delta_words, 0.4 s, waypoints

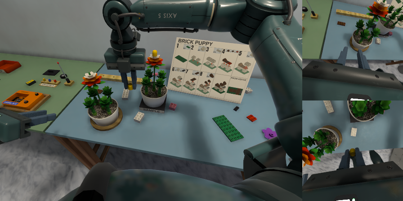R -72 274 349, 0 100 0, 100 -1 -5, 18. L -329 316 249, 28 61 74, 94 -1 -35, 30. Base. Head -19 45. Camera 497, 0 71 71, 100 0 0

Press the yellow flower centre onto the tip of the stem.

R left 88 up 45 away 21 ccw 2 close 18 L right 0 B500500500
